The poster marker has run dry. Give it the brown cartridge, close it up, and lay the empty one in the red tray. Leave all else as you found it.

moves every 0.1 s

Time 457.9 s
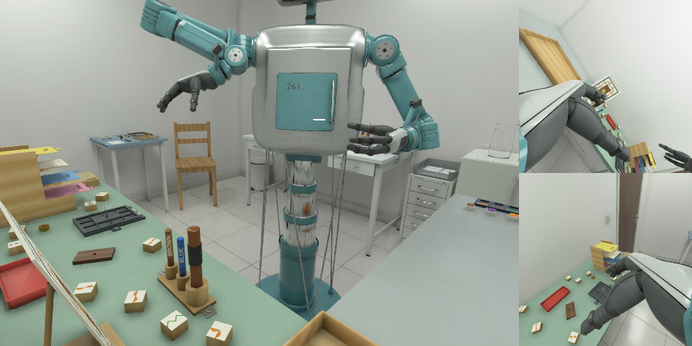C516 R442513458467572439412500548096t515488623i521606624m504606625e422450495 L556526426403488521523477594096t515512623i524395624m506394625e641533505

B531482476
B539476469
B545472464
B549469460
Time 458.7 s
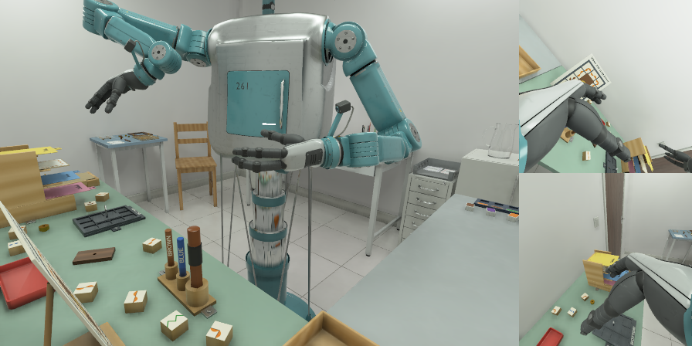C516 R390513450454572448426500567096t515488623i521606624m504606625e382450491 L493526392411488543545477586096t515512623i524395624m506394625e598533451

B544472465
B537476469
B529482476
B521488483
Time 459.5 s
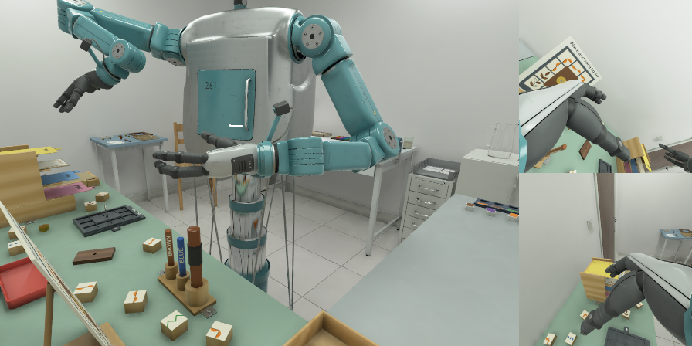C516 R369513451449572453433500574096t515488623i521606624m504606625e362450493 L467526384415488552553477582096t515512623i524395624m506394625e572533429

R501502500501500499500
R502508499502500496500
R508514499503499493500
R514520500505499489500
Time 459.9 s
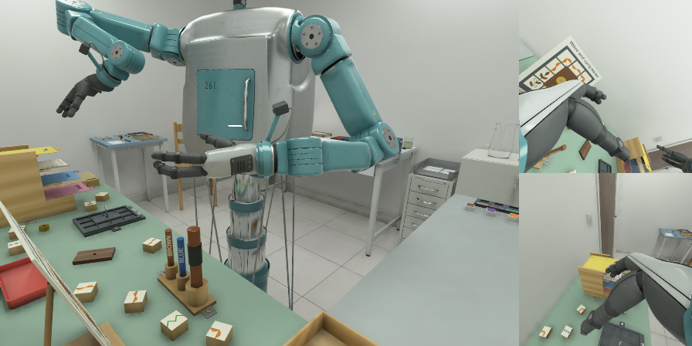C516 R371517451454577455432503573096t515488623i521606624m504606625e362451492 L466526383415488552553477582096t515512623i524395624m506394625e572533429

R520526501506499485500
R526532501507500480500
R533536503509500476500e498518495
R542538504510500472500e498523495
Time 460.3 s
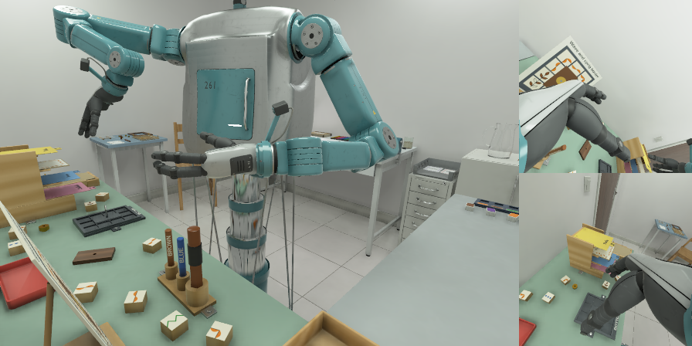C516 R385532452481592465435515574096t515488623i521606624m504606625e361456490 L466526383415488552553477582096t515512623i524395624m506394625e571533429

R551538505509500469500e498527496
R560535504509502465500
R568529503508504461500
R575522501507506458500
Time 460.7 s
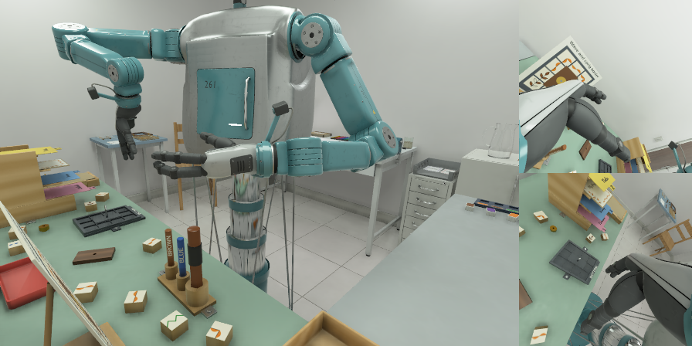C516 R413546454529593476452536580096t515488623i521606624m504606625e361468487 L466526383415488552553477582096t515512623i524395624m506394625e571532429

R579511497505509456500e501537502
R580500490504512454500
R576489482502517453500
R569478471501522453500
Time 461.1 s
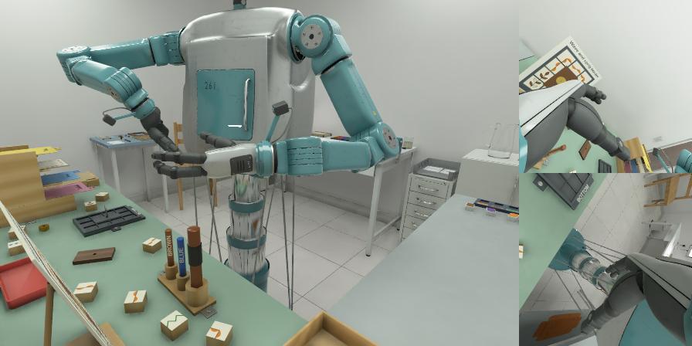C516 R448543448575558468499549587096t515488623i521606624m504606625e363483487 L466526383415488552553477582096t515512623i524395624m506394625e571533429

R557471460501527454500
R541468450501532457500
R522469441501537460500
R503473436503541463500
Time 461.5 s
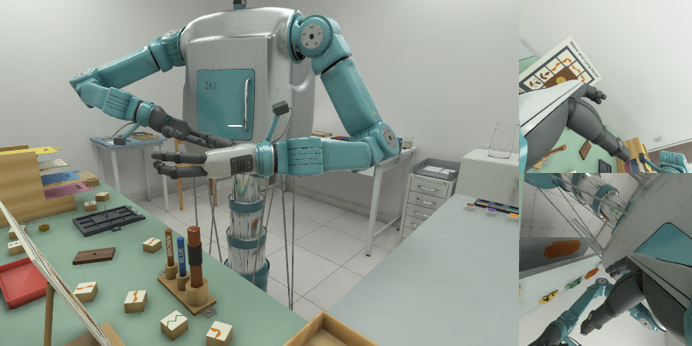C516 R462529424571512431564528571096t515488623i521606624m504606625e367500491 L466526383415488552553477582096t515512623i524395624m506394625e571533429

R485480436506543466500
R470488439510545469500e519538522
R461495446514545471500e521535522
R456503457518543472500e525535522
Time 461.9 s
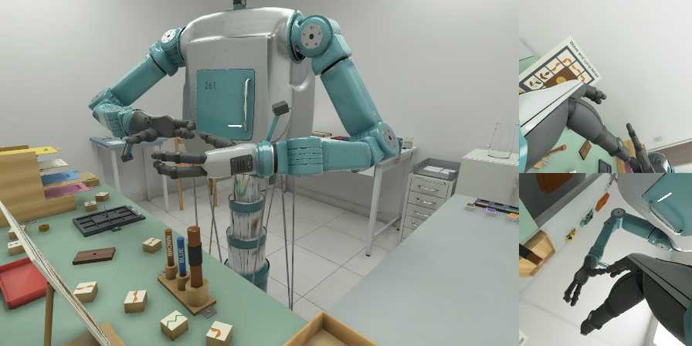C516 R447524398518506402597483517096t515488623i521606624m504606625e374515500 L466526383415488552553477582096t515512623i524395624m506394625e571533429

R456511469521540472500
R459517482523535472500e531532521
R464523494525531472500e532529521
R471528505526526474500e532526521
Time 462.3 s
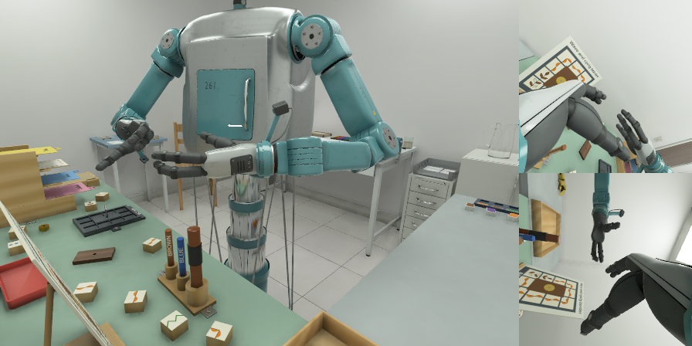C516 R429534392480541411578451460096t515488623i521606624m504606625e386528508 L466526383415488552553477582096t515512623i524395624m506394625e571533429

R478530513526522475500e531522520
R485531519525517476500e530518519
R491531523524514479500e529515518
R496529525522511481500e526512517
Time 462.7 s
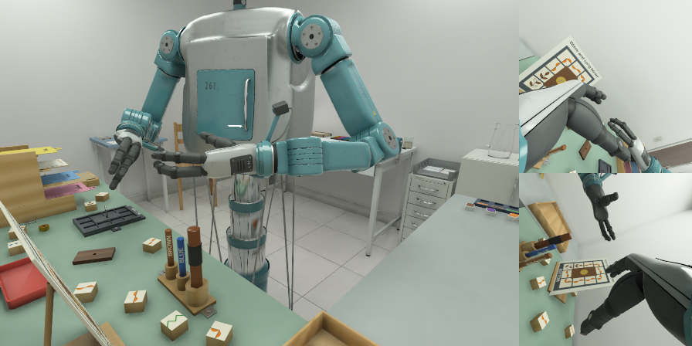C516 R423549402481576438547451426096t515488623i521606624m504606625e398536516 L466526383415488552553477582096t515512623i524395624m506394625e571533429

R500525526519508483500e523509516
R502521525517506485500e520507514
R503517522514504488500e517505511
R504513519511503491500e513503509
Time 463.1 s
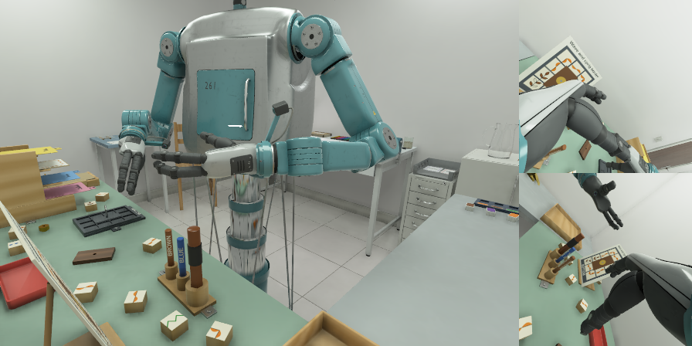C516 R425558413495591458531461413096t515488623i521606624m504606625e407539522 L466526383415488552553477582096t515512623i524395624m506394625e571533429

R503509515509502493500e510502507
R502505509506501496500e506501504
R501502504e503501501
Re501501500
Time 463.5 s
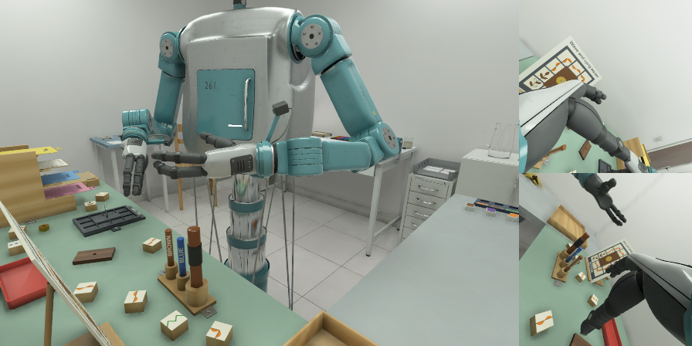C516 R426560417499593464528466410096t515488623i521606624m504606625e410539524 L466526383415488552553477582096t515512623i524395624m506394625e571533429

R500500500
R500500500500501499500
hold
R500500499500500500500 Lt500498501i500506501m500503500
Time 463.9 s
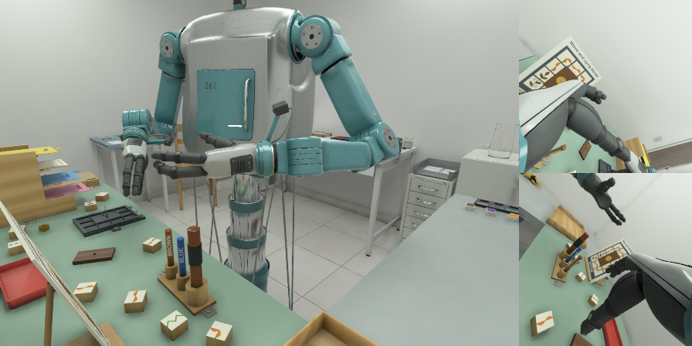C516 R426560417500593464527466410096t515488623i521606624m504606625e410540525 L466526383415488552553477582096t515512623i524395624m506394625e571533429

L500501499497502500500t500492501i500511501m500508500
R500500500 L501502498492504499500t500488501i500514501m500512500
L502504497486507498500t500487501i500512500m500512500
L503506496481510497500i500511500m500512500
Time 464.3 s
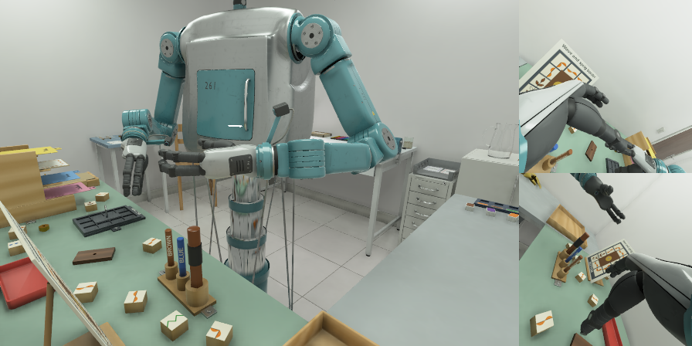C516 R426560417500593464527466410096t515488623i521606624m504606625e410540524 L467528383419498559559488580075t515499626i524411626m506407625e570533427

L504506494476513496500t500495499i500511500m500512500
L504507494472514496500t500497498i500511500m500512500
L504508494471515496500t500493499i500510500m501512500
L505508495471515495500t500490500i500505500m501505500
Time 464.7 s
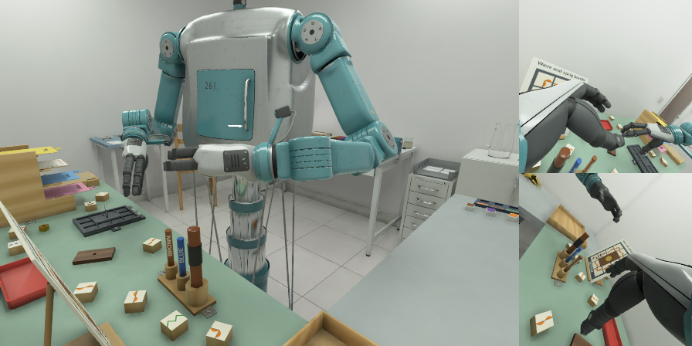C516 R426560417499593464527466410096t515488623i521606624m504606625e410540524 L469532381434528569574514565054t515492624i524424626m506422625e566531418

L505508495470515495500t500489500i500503500m500505500
L504508496470515496500t500497500i500503500
L504508496470515496500t501485498i499510498m499510498
L504509497470515495500t500497500i500500499m500502500
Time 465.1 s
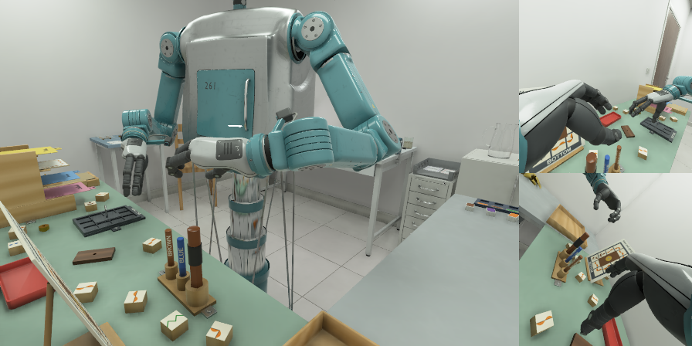C516 R426560417499593464527466410096t515488623i521606624m504606625e410540524 L472537379451562562587532537036t516480624i523431625m506428624e563527410

L505509497470515495500t500498500i500499500m500501500
L504509498471515495500t499502501i500495501m500497501
L504509498471515495500m500498500
L505509498471515496500i500499500
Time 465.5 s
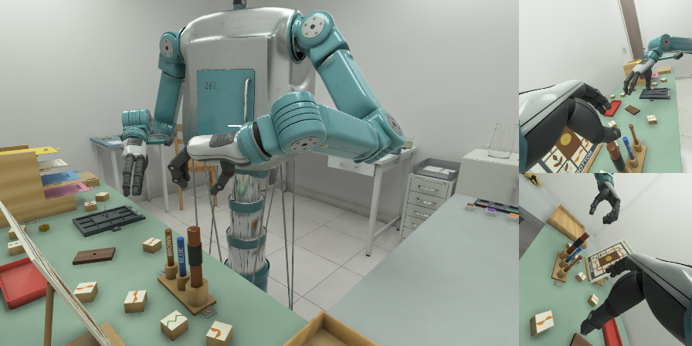C516 R426560417499593464527466410096t515488623i521606624m504606625e410540524 L474542377468587538594534501040t515481625i523426625m506426625e562523404

L505509499471516496500
L505510500470516496500
L505511499470515496500
L505511499471514496500
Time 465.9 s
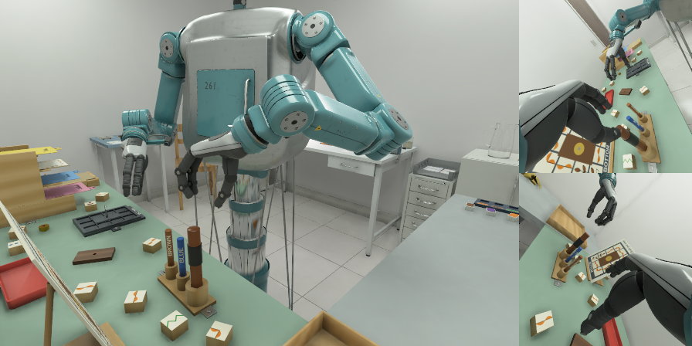C516 R426560417500593464527466410096t515488623i521606624m504606625e410540524 L477547375478597503592522467040t515481625i524426625m506426625e564521402

L505510499474513496500
L504508500478511496500
L503506500484508497500
L502504500490505499500
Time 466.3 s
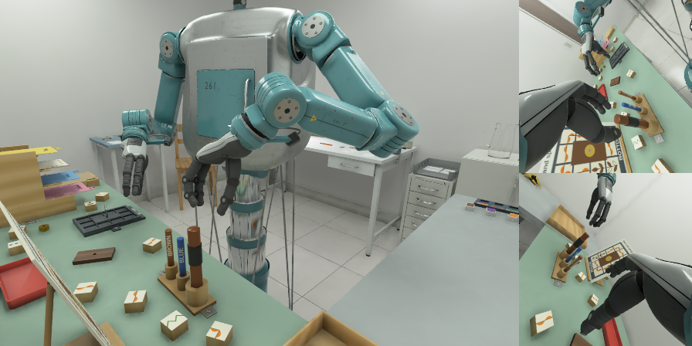C516 R426560417500593464527466410096t515488623i521606624m504606625e410540524 L478550374481595477586505449040t515481625i524426625m506426625e567519403

L501502501496503500500
hold
L500500500
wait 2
L498501499500505498500t500499499i500501500m500501500
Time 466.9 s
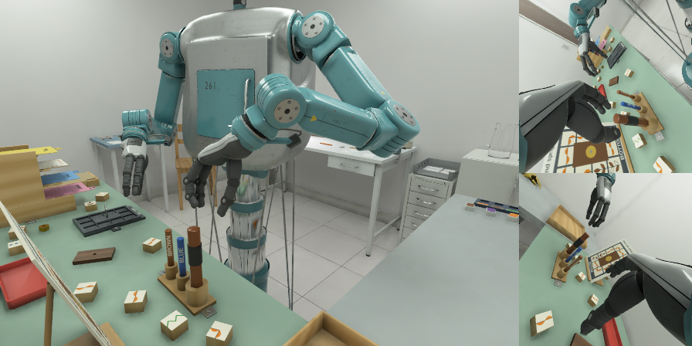C516 R426560417500593464527466410096t515488623i521606624m504606625e410540524 L479550374480595476585505448040t515481625i524426625m506426625e568519403

L495503499501510496500
L491504498503518494500t500499500
L489506498504525492500
L488506498504530491500
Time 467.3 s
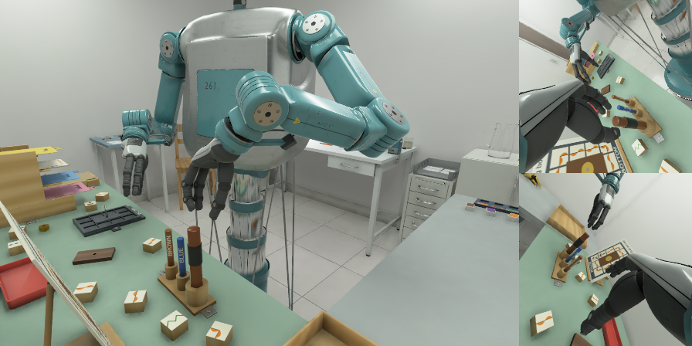C516 R426560417499593464527466410096t515488623i521606624m504606625e410540524 L476552373483597484570500428038t515480624i524427625m506427625e557518396

L488507498504531490500
L490509498504532490500
L492511498504531490500
L495514499504527491500
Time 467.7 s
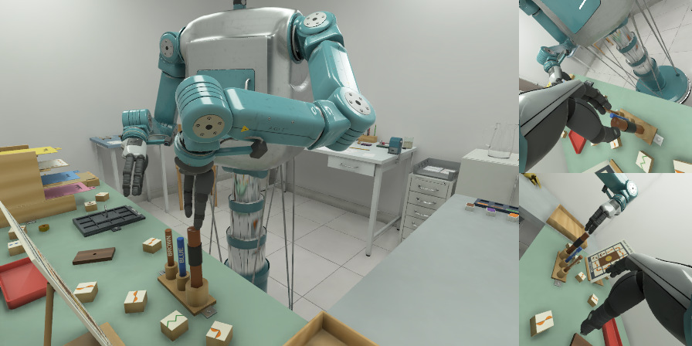C516 R426560417499593464527466410096t515488623i521606624m504606625e410540524 L472556373492600496530498405038t515480625i524427625m506427625e537512389

L498518499503522493500e467486493
L500522499501514495500e479491497
L500523499500507498500
L500522500
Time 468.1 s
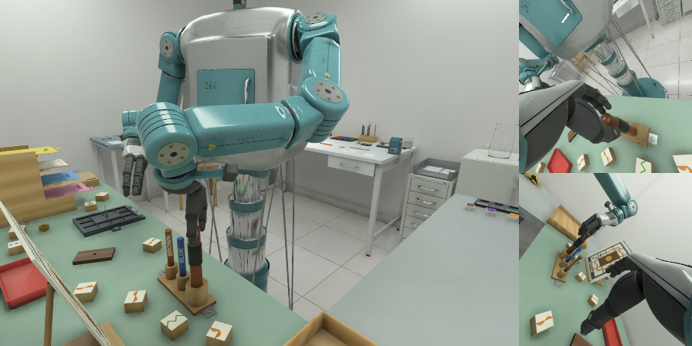C516 R426560417499593464527466410096t515488623i521606624m504606625e410539524 L471565373499600500507500400038t515480625i524427625m506427625e526509387

L500519500
L500513500
L500508500
hold
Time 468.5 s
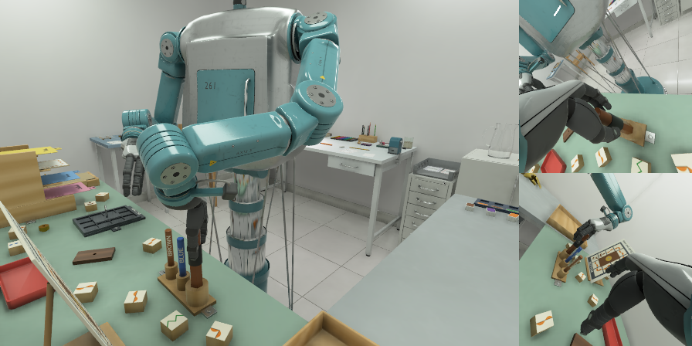C516 R426560417500593464527466410096t515488623i521606624m504606625e410539524 L471571373499600500507500400038t515480625i524427625m506427625e524511389

L500501500
hold
hold
L500500500500499499500t500495500i500504500m500504500
L500500500500498499500
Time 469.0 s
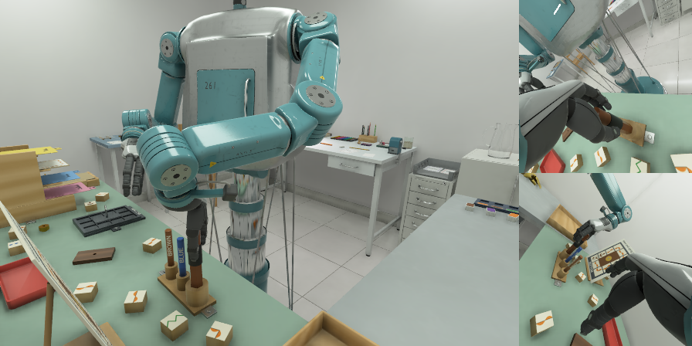C516 R426560417499593464527466410096t515488623i521606624m504606625e410539524 L471571373500600500508500400034t515478625i524429625m506428625e524511389

L500500500500498500500t500495500i500504500m500504500
L500501500500498501500t500495500i500504500m500504500
L500501500500498500500t500495500i500504500m500504500
L500500500500497500500t500495500i500504500m500504500
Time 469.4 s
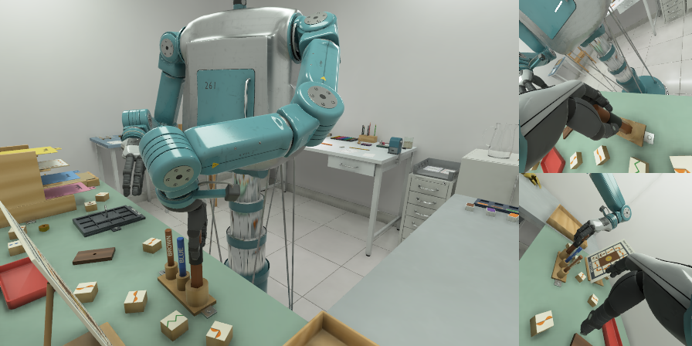C516 R426560417499593464527466410096t515488623i521606624m504606625e410539524 L471571373500600500511500401023t515472625i524434625m506433625e525511389

L499500500500497500500t500495500i500504500m500504500
L500500500500496500500t500501499i500504500m500499500
L500500500500490500500t500498499i501500500m500501500
L500500500500481500500t501487496i499504499m500505498
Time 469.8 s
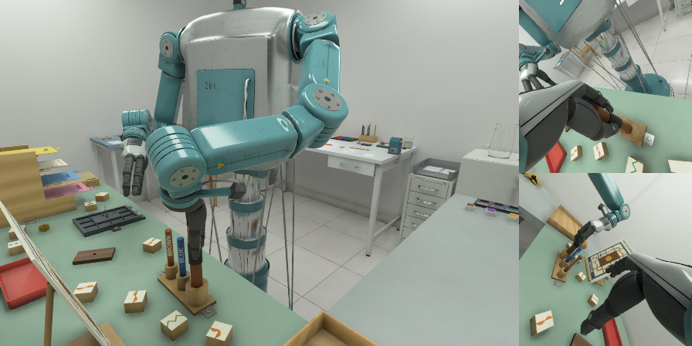C516 R426560417500593464527466410096t515488623i521606624m504606625e410539524 L471571373500600499523499403022t515472624i524436625m506434625e527512389

L500500500500467500500t502476493i499508497m500510496
L500500500500455501500t502478493
L500500500500449501500t504479493i498508497m499511496
L500499500501448501500t508476492i498509497m499513495e546513517
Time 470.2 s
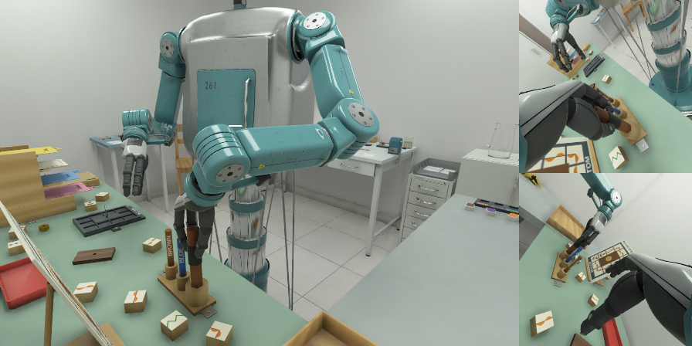C516 R426560417500593464528466410096t515488623i521606624m504606625e410539524 L472571373500600499577499436017t509469623i524439624m506434625e543518393

L499499500501448501500t511474490i498509497m499515494
L499499499500447501500t512473490i498510497
L499499499500447500500
L499500500500448501500i497512496e516517527
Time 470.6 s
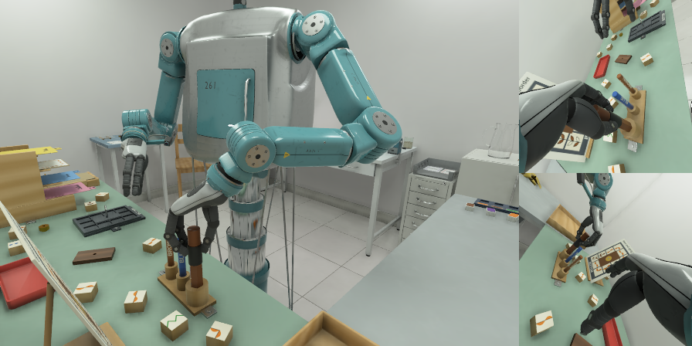C516 R426560417500593464527466410096t515488623i521606624m504606625e410539524 L471571373501600499600499507017t517468624i524436625m506435625e558523402

L499500501500448501500
L500500500501448501500
L500500500501447500500t502474489i498513495
L500500500500447500500
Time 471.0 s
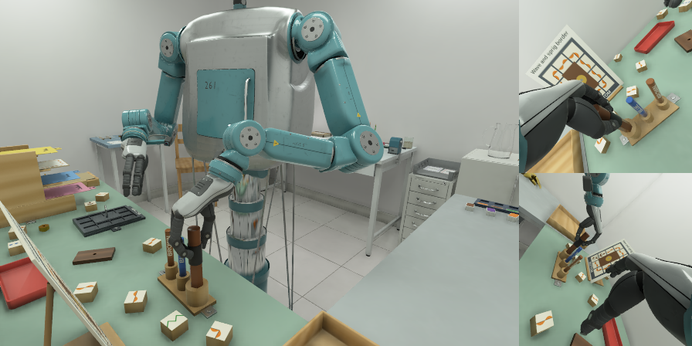C516 R426560417500593464527466410096t515488623i521606624m504606625e410539524 L471571373499600500567500574017t519468624i524436625m506435625e556533416

L500500500500447500500
L501500499500447499500t500474490
L501500500501447499500e455507508
L501500500500448499500t499477491i497512496m500511495e458499496
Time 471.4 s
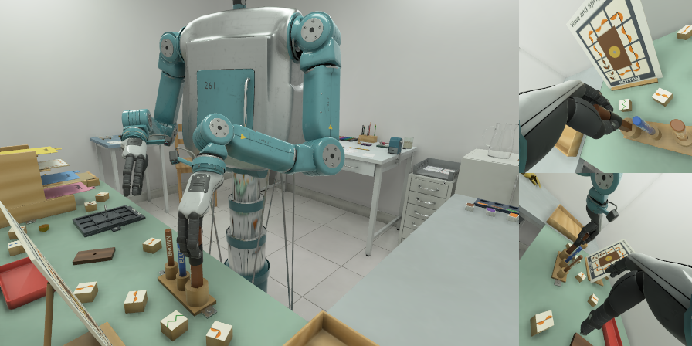C516 R426560417500593464527466410096t515488623i521606624m504606625e410539524 L471571373499600500497500600017t518468624i524436625m506435625e538540426

L501500499500448499500t499475490i497513496m500512495
L501499500500450499500t499474490
L501499500500460499500e460493501
L501500500500472500500m500513494e478492491
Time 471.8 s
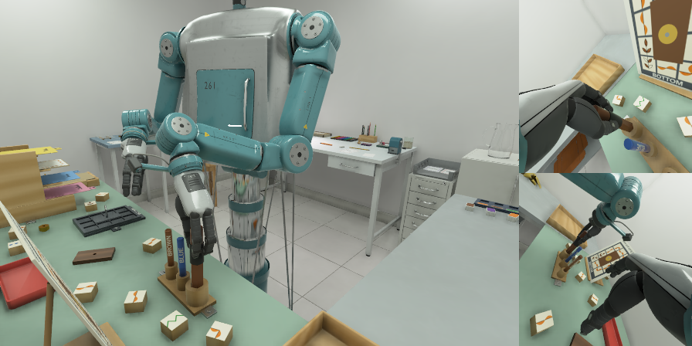C516 R426560417500593464527466410096t515488623i521606624m504606625e410539524 L471571373500600500437500578017t517468624i524436625m506435625e519539428

L501500500500485500500t499477491i498512496m500512495
Lt499475490
Lt500473489i498513495m500513494
hold
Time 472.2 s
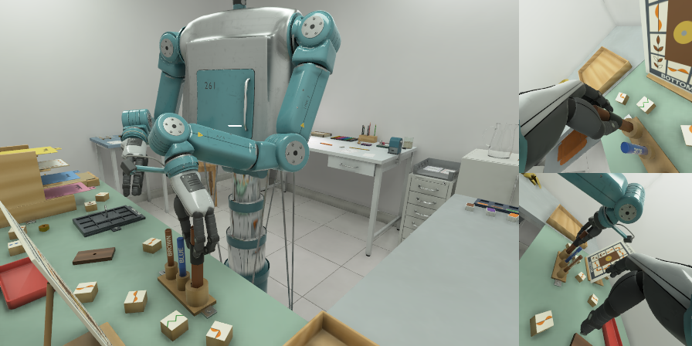C516 R426560417500593464527466410096t515488623i521606624m504606625e410540524 L471571373500600500430500572017t517469624i524437625m506435625e516537426

Li498513496
Rt500505501i500495501m500494500 Lt500486496i499506499m500507498
Rt500511501i500489501m500489500 L500500499500502500500t499500500i500499500m499500500
Rt500511501i500488501m500488500 L500500499500503500500t500501500m500499500
Rt500512500i500488500m500488500 L500500499500505500500t500501500i500498500m500498500
Rt500512500i500489500m500488500 L500500500500511500500t500501500i500498500m500498500
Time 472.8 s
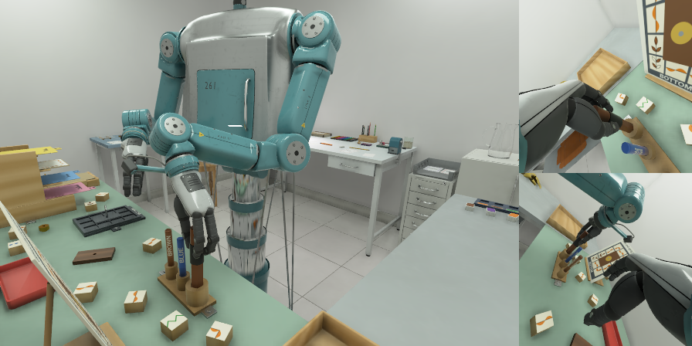C516 R426560417500593464527466410078t515500624i521592626m504593625e410539524 L471571372500600500433500574022t517471625i524435625m505434625e517537426

Rt500512500i500489500m500488500 L500500500500520500500t500502500i500497500m500497500
Rt500513500i500489500m500488500 L501501500500531500500t499506500i500496500m500496500e534505494
Rt500511500i500489500m500488500 L501501499500543500500t498506499m501498499
Rt500510500i500488500m500488500 L500500500500551500500m501499500
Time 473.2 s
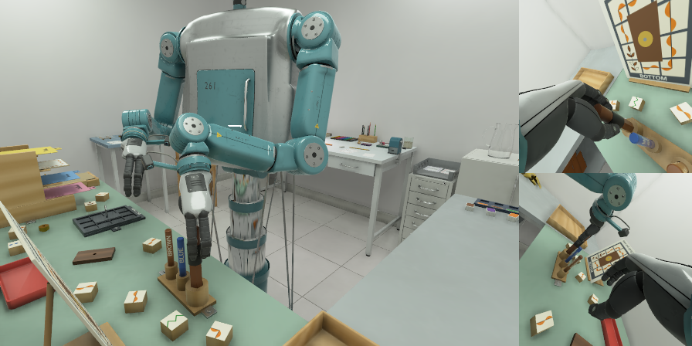C516 R426560417500593464527466410048t515515624i521578626m504578625e410540524 L471571372500600500471500596030t516476625i524431625m505430625e530539423

Rt500509500i500494500m500493500 L499500501500554500500t499501500e556492483
Rt500507500i500494500m500495500 L499500501500554501500
Rt500503500m500497500 L500500500500553501500
Rt500499500i500499500m500499500 L500499500500553501500
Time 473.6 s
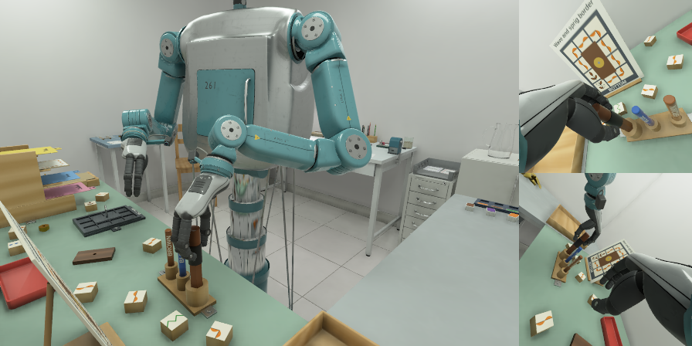C516 R426560417500593464528466410031t515524624i521570626m504570625e410539524 L471571373501600499547500588032t515477624i524430625m506430625e552534415

Rt501508498i500493498m500496499 L499499500501554500500
Rt500502500i500499500m500499500 L499499500501554500500
Rt500507499i500495499m500498499 L500499499501552501500
Rt499498501i500503501m500501501 L500499498501551501500
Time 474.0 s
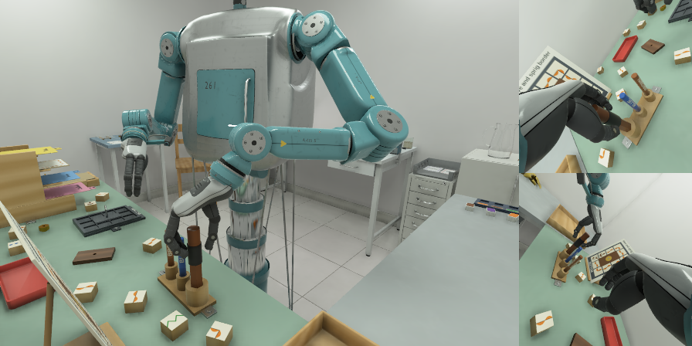C516 R426560417499593464527466410025t516527624i521566625m504568625e410539524 L471571373501600500595499530032t516477625i524430625m506430625e563520401

Rm500501500 L500499498501550501500
L499499498500551501500
Ri500501500 L498499500500552501500
Rt500499500 L499499500500554500500
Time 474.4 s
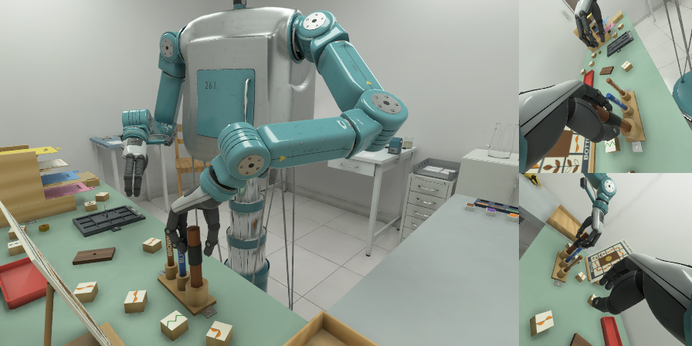C516 R426560417499593464527466410028t515526625i521568626m504569625e410539524 L471571373500600499590500457032t516477625i524430625m506430625e554514392

L499499500500554500500
L499499500500554500500
L500500500500554499500
L500500500500554499500
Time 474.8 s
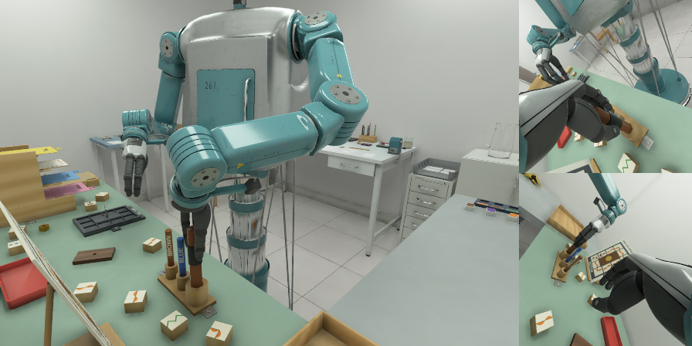C516 R426560417499593464527466410028t515525625i521568625m504569625e410539524 L471571373499600500533500406032t516477625i524430625m506430625e533509387

L500500500499554499500
L500500500499549499500
L500499500499538499500
L500500500499525499500
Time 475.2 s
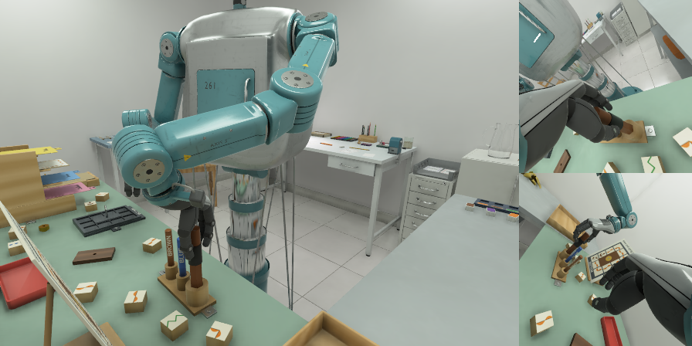C516 R426560417499593464527466410028t515525625i521568625m504569625e410539524 L471571373499600500466500406032t516477625i524430625m506430625e515504388

L500500500499512500500
L500500499
hold
hold
hold
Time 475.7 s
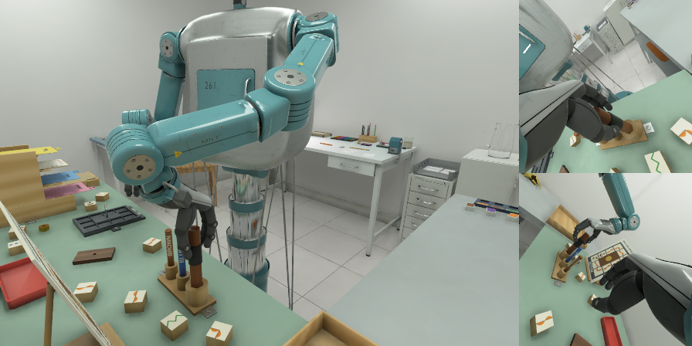C516 R426560417500593464527466410028t515525625i521568625m504569625e410539524 L471571373499600500456499410032t516477625i524430625m506430625e513504388

hold
L500500501500499500500t500495500i500504500m500505500
L500500501500498500500t500494500
L500500500500497500500i500504500m500505500
Lt500495500i499504500m500505500
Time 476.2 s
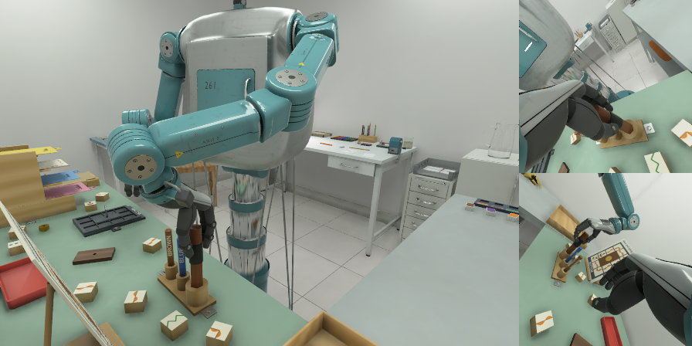C516 R426560417500593464527466410028t515525625i521568625m504569625e410539524 L471571373499600500459499409023t516472625i524435625m506434626e514504388

L500500500500498500500t499500500i500504501m500501500
L500500500500496500500i500504500
L500500500500490500500t500495499i500501500m500503499
L500501500500481500500t501487497i499502499m500507498
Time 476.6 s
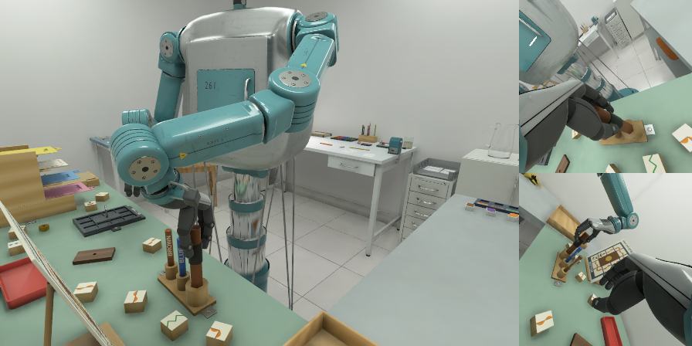C516 R426560417500593464527466410028t515525625i521568625m504569625e410539524 L471571373500600499469499405021t515473625i524437626m506435626e515504388

L500501500500466500500t502484495i499504498m500508497e526506496
L500500500501453500500t502485496
L501500500501447501500t502484496i499506498
L501500500500446501500t502483495m499509496
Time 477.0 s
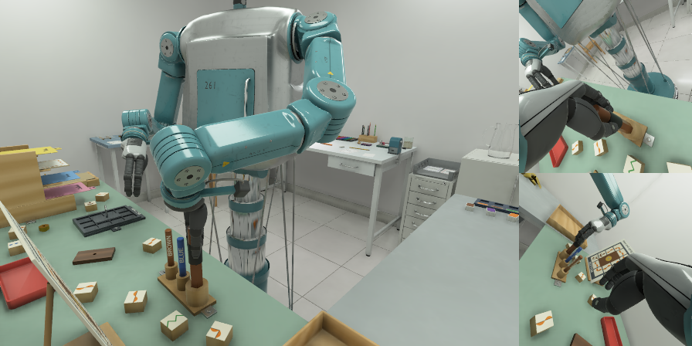C516 R426560417500593464527466410028t515525625i521568625m504569625e410539524 L471571373500600499535500406019t515471624i524437625m507436626e530509387

L500500500500445500500t502481494i498507498m499510496
L500500500500445500500e553510511
L500500500500445501500
L500500500500446501500
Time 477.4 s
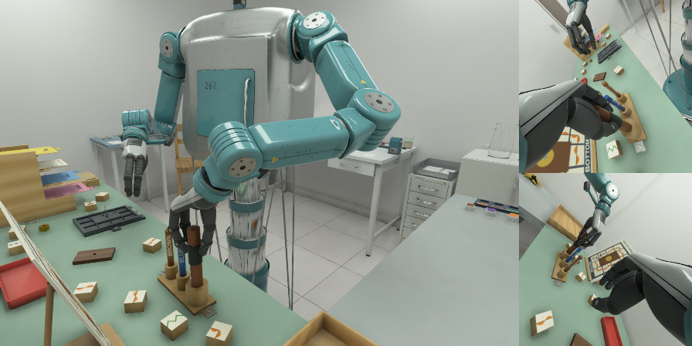C516 R426560417500593464527466410028t515525625i521568625m504569625e410540524 L471571372501600499592499460019t515470624i523437625m506436625e552513391

L500500500500447501500e534511520
L500500500500448501500e524518526
L500500500500448501500
L500500500500448501500
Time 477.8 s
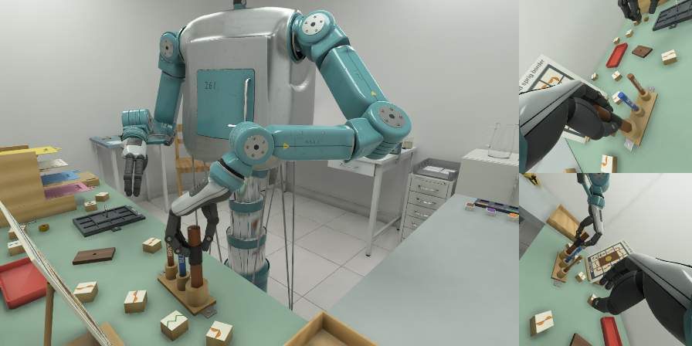C516 R426560417500593464527466410028t515525625i521568625m504569625e410539524 L471571373500600501594500534019t515470624i523437625m506436625e562520401

L500500500499447501500
L500500500499446500500
L501500499500445500500
L501500499500445500500
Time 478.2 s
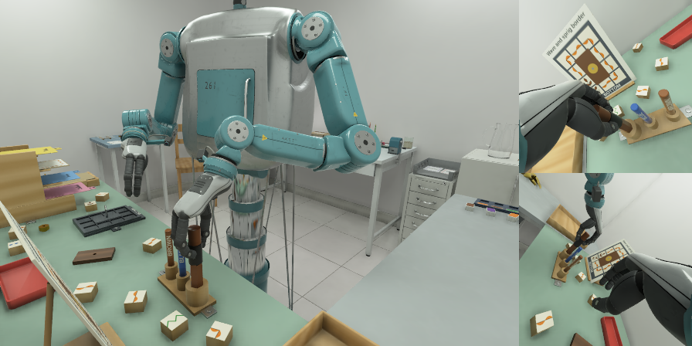C516 R426560417500593464527466410028t515525625i521568625m504569625e410539524 L471571372499600501543500591019t516470624i523436625m506436625e554533414

L501500500500445499500
L501500500500445499500e444513519
L501499500500445499500
L501499500500447499500e445498509
